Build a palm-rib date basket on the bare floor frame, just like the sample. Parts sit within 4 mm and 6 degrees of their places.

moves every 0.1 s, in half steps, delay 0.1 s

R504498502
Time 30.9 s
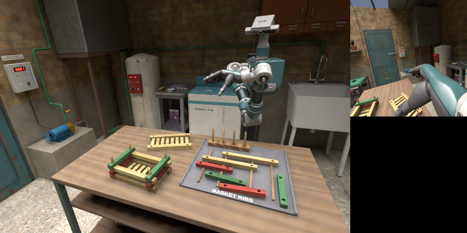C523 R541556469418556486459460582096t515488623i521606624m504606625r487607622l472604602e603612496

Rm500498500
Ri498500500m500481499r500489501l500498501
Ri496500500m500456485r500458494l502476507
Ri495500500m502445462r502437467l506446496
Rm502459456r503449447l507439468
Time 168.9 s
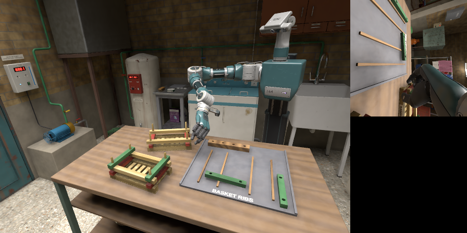C523 R521616446442578477535499406016t515525624i515569626m506544574r490541566l478539560e532558558

R590508433500468498500
R590506433500468500500
R590506433500468500500
R590504433500468500500
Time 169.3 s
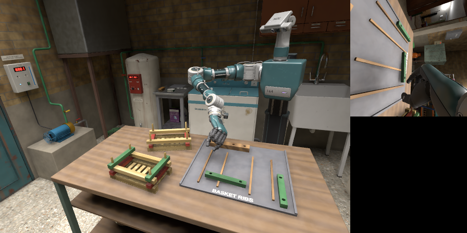C523 R539618432448578465555499416016t515525624i515569626m506544574r490541566l478539560e532558545

R590506431500468500500
R590506433500468500500
R590506431500468500500
R590506433500468498500
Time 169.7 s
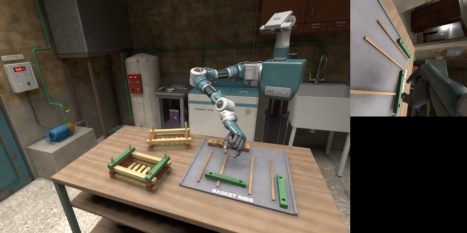C523 R557619418457579455572499430016t515525624i515569626m506544574r490541566l478539560e534556529

R590506431502470498500e533462408
R590506433502472498500e541464402
R590504431502472498500e543490410
R590510433504474498500e542524420
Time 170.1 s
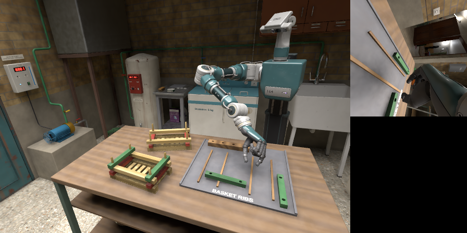C523 R575621404468580449584499446016t515525624i515569626m506544574r490541566l478539560e542551510

R584514434504476498500e542546428
R578520438502478498500e544556434
R561526449502484498500
R542528462
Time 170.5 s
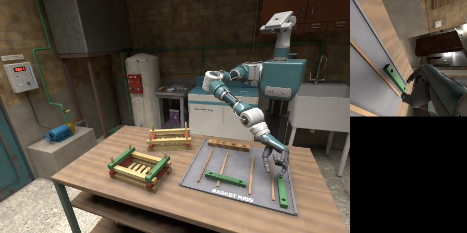C523 R589625391477582447591499459016t515525624i515569626m506544574r490541566l478539560e550560497

R521520481500496500500
hold
R502500500
hold
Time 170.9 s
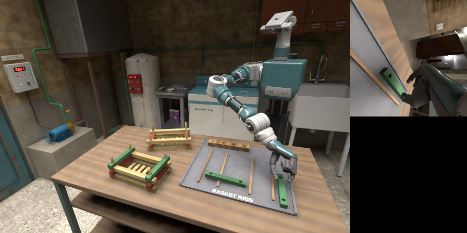C523 R592627388478582447592499461016t515525624i515569626m506544574r490541566l478539560e553564495

hold
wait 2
R504516498500502500500
R504530496498502500500
R504540494
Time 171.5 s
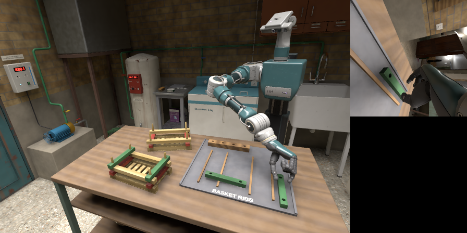C523 R592630388478582447592499460016t515525624i515569626m506544574r490541566l478539560e554566494

R502532492
R500526494
R502518496
R502510498
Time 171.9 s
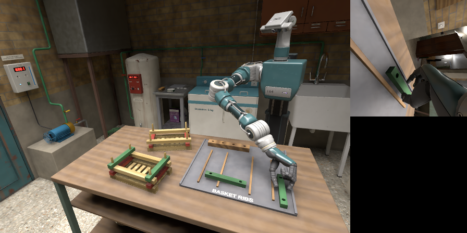C523 R592636386477581446592499460016t515525624i515569626m506544574r490541566l478539560e555571493

hold
hold
R502500502
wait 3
Rt501504501i500494500
Rt501504500
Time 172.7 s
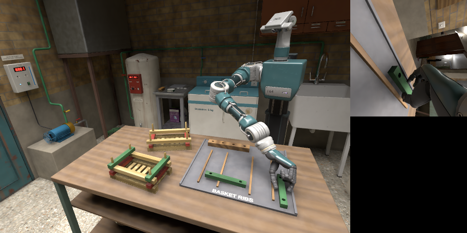C523 R592637386477581446592499460016t515526624i515568626m506544574r490541566l478539560e555571493

Rt500505500i500494500
Rt500505500i500494500
Rt500502499i500496499
Rt501506498i501492497m500500498r500500498l500500499
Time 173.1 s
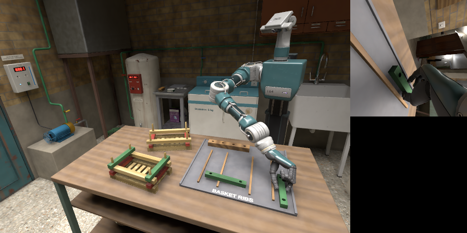C523 R591637386477581446592499460009t515529625i515563626m506544574r490541566l478539560e555571493

Rt501511497i502489496m500500497r500500497l501500497
Ri502491497m500500497
Rm500500497r500500497l501501497
Rt501511497i501491497m500500497r499500497l501501497
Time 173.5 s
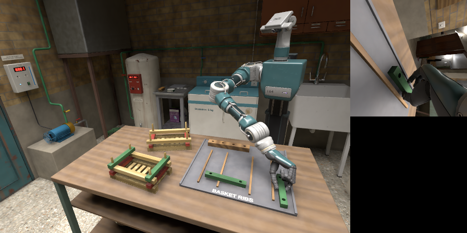C523 R591637386477581446592499460008t515529624i516562625m506544571r491541563l479539557e555571493

Ri501490497m500500497
Rm500500497r500500497l500500498
hold
Rm500500497r500501498l501499500
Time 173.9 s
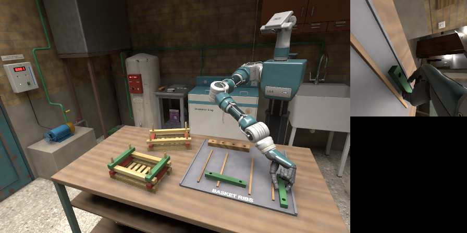C523 R592637386477581446592499460008t515530624i516562625m507544567r490541559l479539554e555571493

Rm500500498l501499500
hold
Rl501499500
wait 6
R504482500
R502466504e494474500
R489450517
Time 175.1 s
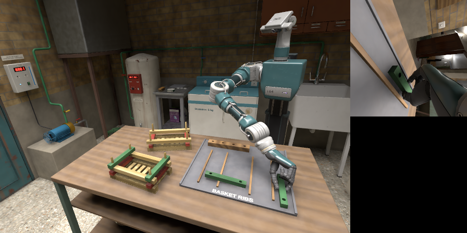C523 R592635386477581446592499460008t515530624i516562625m507544566r490541559l480538554e555569493

R472450539500498502500
R453454561500494500500
R440462577500492500500
R433470586502492500500e445500587
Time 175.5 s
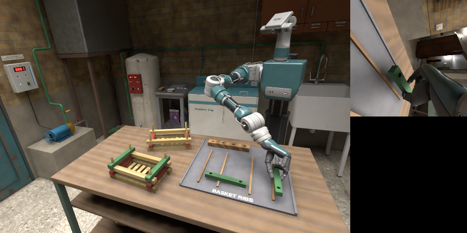C523 R585626395478581445593499462008t515530624i516562625m507544566r490541559l480538554e545564505

R431474588502490500500e451500591
R433478590502490500500e457504596
R431482590502490500500e465512594
R431480590502490500500e471510595
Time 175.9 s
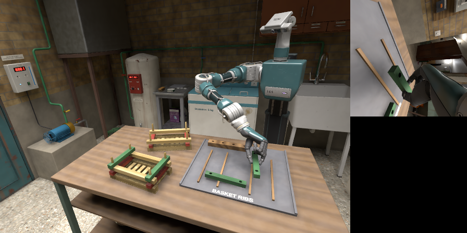C523 R571621412482581444595500468008t515530624i516562625m507544566r490541559l480538554e536564524

R431478588500488500500e477506595
R433480588500488500500
R431478588502488500500
R431480588502488500500
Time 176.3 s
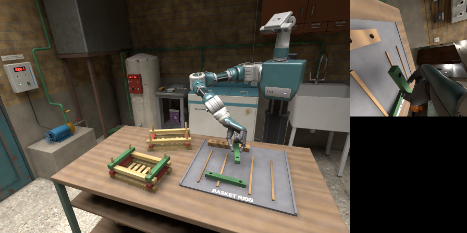C523 R557616430486581443597500475008t515530624i516562625m507544566r490541559l480538554e532565543

R431480588502490500500e498498580
R431480588502490500500e500492572
R431478588502490500500e502488566
R431478586500488500500
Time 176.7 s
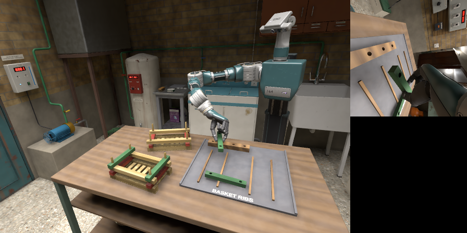C523 R542612448490581443599500483008t515530624i516562625m507544566r490541559l480538554e532564558

R431478586500490500500
R431480588502490500500
R431480588502490500500
R431480588502490502500e508488538
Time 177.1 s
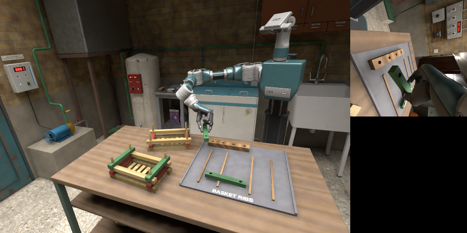C523 R528608466494581442600500490008t515530624i516562625m507544566r490541559l480538554e534563569

R431482586500492502500e508488534
R435488583500492500500e507488526
R442496577502494500500e505496518
R455508560502496500500
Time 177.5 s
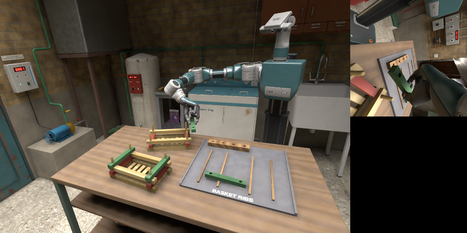C523 R515606483498581441600500496008t515530624i516562625m507544566r490541559l480538554e535561576

R470518540
R487516519
hold
hold
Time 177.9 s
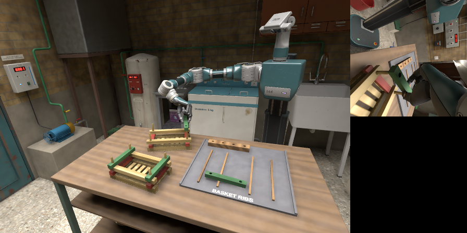C523 R509608490499581442600500497008t515530624i516562625m507544566r490541559l480538554e536562577

R504498500
hold
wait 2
R506502502
R508508504
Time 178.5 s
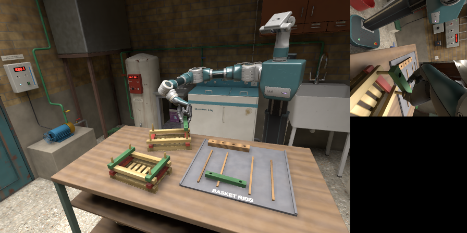C523 R509609490498582442600500497008t515530624i516562625m507544566r490541559l480538554e536562577

R508512504498500500500
R508510504
R506508502
R504506500
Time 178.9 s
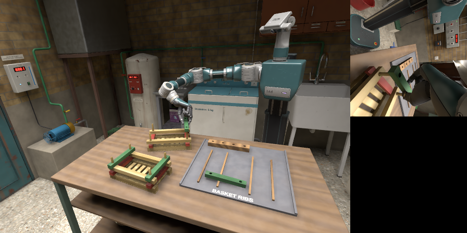C523 R509611491498581441600500497008t515530624i516562625m507544566r490541559l480538554e536563578

R504506500
R504508500
R504510500
R504510500
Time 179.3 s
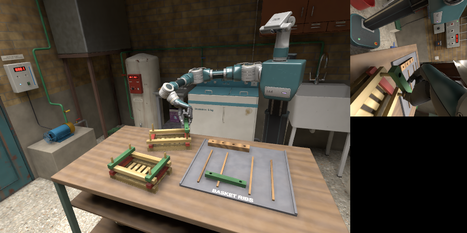C523 R510613491498581441600500497008t515530624i516562625m507544566r490541559l480538554e536563578

hold
hold
hold
R502498500
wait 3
R504514500498500502500
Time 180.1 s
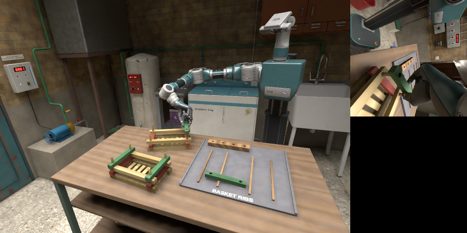C523 R509614491498581442600500497008t515530624i516562625m507544566r490541559l480538554e536563578

R504530500
R504542500
R502540500
R502532500
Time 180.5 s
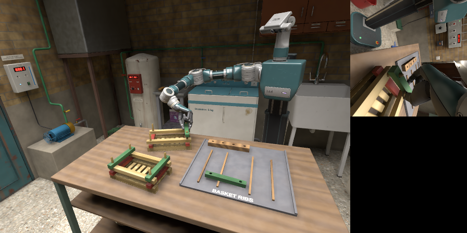C523 R510621490498581441600501497008t515530624i516562625m507544566r490541559l480538554e536566577

R502520500
R504508500
hold
hold
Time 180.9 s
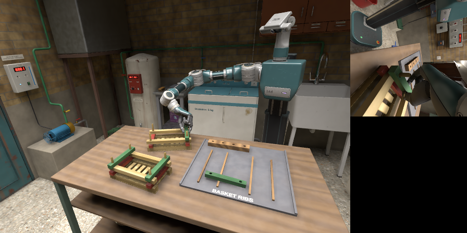C523 R509624490498580441600501497008t515530624i516562625m507544566r490541559l480538554e536566577

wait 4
Rt501505499i501495499l500500501
R502498500t501500500i500499500l500500501
Rt500499500i500501500l501500500
R504496500t500498500i500501500l500500499
Rt500498500i500502500
R504490500t500498500i500503500
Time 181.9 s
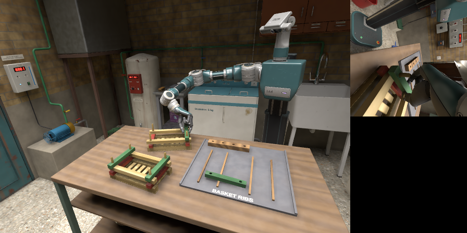C523 R510623491498581441600501497012t515527625i516564626m507544565r490541559l479538554e536566577

R506474496500502500500t500494500i500508500m500500502r500500502l501500502
R515456491500506500500t500495500m500501504r500499505
R537456476498518502500m500500506l500501504
R558470463498530502500i499502500m500500506r500499505l500500503
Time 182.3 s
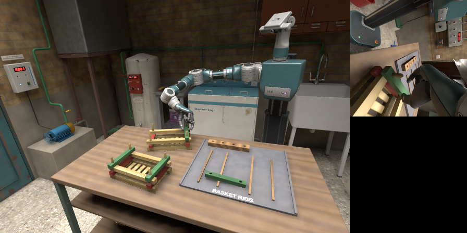C523 R512617488494580441600501492021t515522625i516571626m507544569r490541563l479538556e537565580

R569488456498538500500r500500502e514484539
R567498454496540500500m500500503r500500502l500500501
R561504449496540500500l500501501
R555506447496540500500
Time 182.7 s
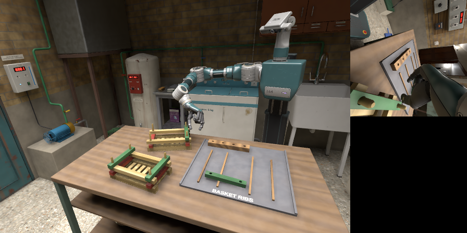C523 R524616479479579443594501466022t515522624i515572626m507544574r490540565l479538558e539562586

R545506444498540500500l500501501
R539506442498540502500
R535504440498540502500
R533504440498540502500
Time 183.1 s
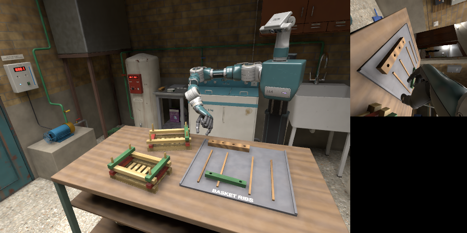C523 R531617468463579450581501442022t515522624i515572626m507544574r490540566l479539559e538563583

R529504442500538500500
R527504439500538500500
R523504439500540500500
R523506437498542500500e486530433
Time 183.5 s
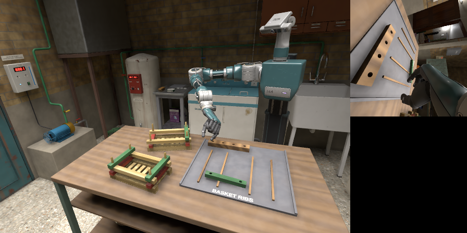C523 R536618456452579461563501423022t515522624i515572626m507544574r490540566l479539559e534563572

R519504439498542500500
R517504437498540500500
R515502437498540502500
R515504437498540502500
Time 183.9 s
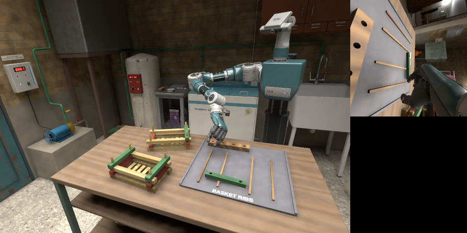C523 R538619444444579475540500408022t515522624i515572626m507544574r490540566l479539559e533571556

R515504437498542502500
R516504435500540502500
R518504435500540502500
R516504433500540504500
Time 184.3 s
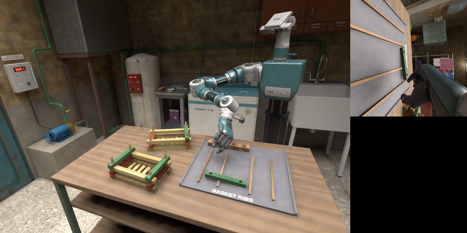C523 R541620432438578492513500401022t515522624i515572626m507544574r490540566l479539559e535577535

R516504431500540504500
R514506429500538502500e540510392
R514508427500538502500
R514508425500538502500
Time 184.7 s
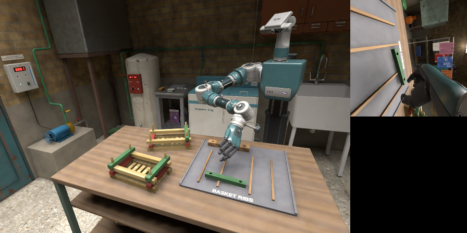C523 R543622418438578509486500401022t515522624i515572626m507544574r490540566l479539559e543579514

R516512423500538502500
R514518427500534502500
R509526440500526502500
R504530458500516502500
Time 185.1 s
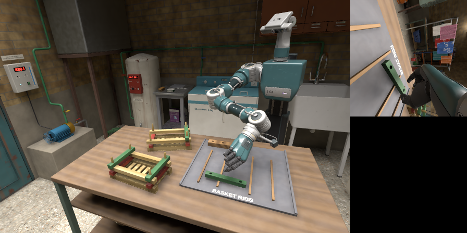C523 R545626404441577524463500407022t515522624i515572626m507544574r490540566l479539559e557581494

R501522480
R500508492
hold
hold
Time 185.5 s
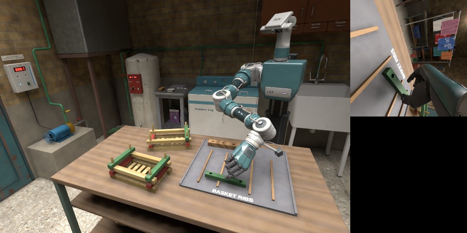C523 R545629401442577525460500408022t515522624i515572626m507544574r490540566l479539559e561582491

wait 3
R496516504
R492534504498500502500
R490540505
R494530504
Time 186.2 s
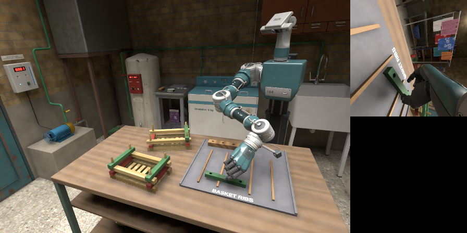C523 R543633402441577525460499408022t515522624i515572626m507544574r490540566l479539559e561585492

hold
R502504502
hold
hold
hold
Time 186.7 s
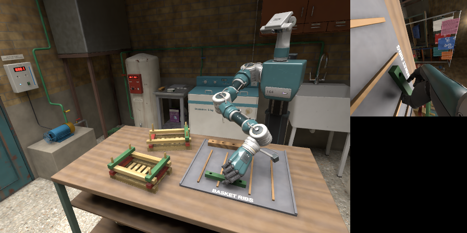C523 R543636402441577524460498408022t515522624i515572626m507544574r490540566l479539559e561586493

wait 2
Rt500505500i500494500
hold
Rt500505500i500493500
Rt500505500i501493500
Rt500504500i501493500
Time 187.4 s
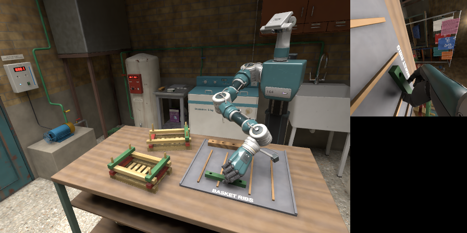C523 R543636402441577524460498408012t515528625i515565626m507544574r490540566l479539559e561586493

Rt500504500i501493500
Rt500502499i500496499
Rt500507498i501492497m500500498r500500499l500500499
Rt501511497i502489496m500500497r500500497l501500497
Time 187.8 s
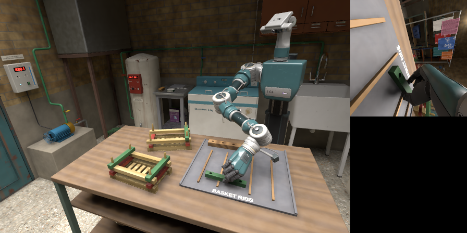C523 R543636402441577524460498408010t515528625i515561626m507544574r490540566l478539559e561586493

hold
Rt501512497m500500497r500500497l501501497
Ri501490497m500500497r500500497l501500498
Rm500500497l500500498
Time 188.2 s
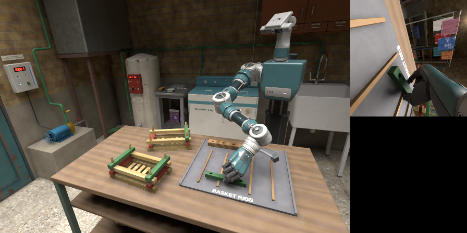C523 R543636402441577524460498408009t515529624i516561626m507544570r490540562l479540556e561586493

Rt501511497m500500497r500500497l500500498
hold
Rm500500497r500500498l501499500
Rl501499500
hold
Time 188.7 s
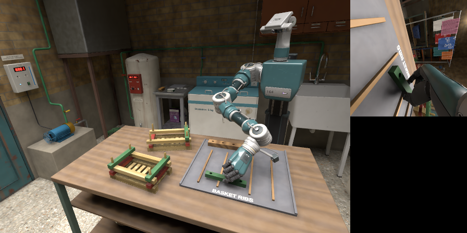C523 R543636402441577524460498408009t515529624i516561626m507544566r491540559l479539554e561586493

Rl501499500
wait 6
R504482500e498486496
R500466502
R487452515500504500500
R470452534500510498500
